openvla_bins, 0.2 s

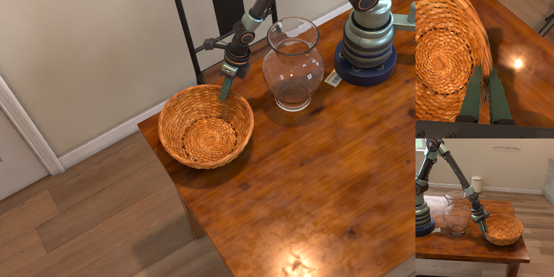R 48 -124 1569, -19 62 76, 45 -63 63, 10. Camera 1306, -13 -55 -83

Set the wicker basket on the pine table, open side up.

125 119 125 130 131 126 0
